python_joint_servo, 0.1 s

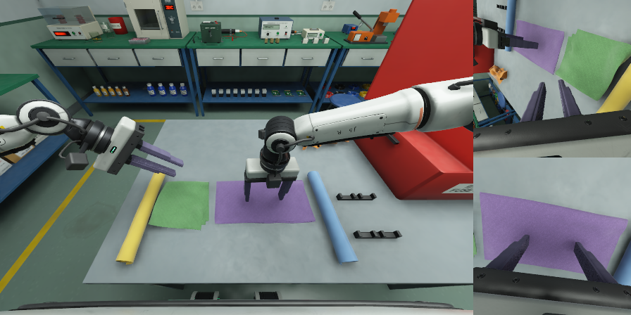R joints 101 26 -116 109 -87 67 78, 400 -90 831, 0 0 -100, 4 -100 0, 100. L joints 88 73 -93 114 -64 54 -121, 435 179 938, 14 -65 -75, -42 65 -64, 28. Torso joints 333. Base. Head 0 48. Camera 149 0 1300, 67 0 -74, 0 -100 0
right.servo_j([1.766, 0.451, -2.018, 1.902, -1.514, 1.176, 1.357])
right.gripper.move(0.100)
left.servo_j([1.535, 1.269, -1.614, 1.996, -1.111, 0.942, -2.107])
left.gripper.move(0.028)
torso.move(0.333)
base.move(0.000, 0.000, 0.000)
head.move(-0.002, 0.839)

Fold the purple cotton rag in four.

right.servo_j([1.742, 0.438, -2.030, 1.888, -1.538, 1.158, 1.397])
left.servo_j([1.518, 1.275, -1.613, 1.975, -1.069, 0.920, -2.042])
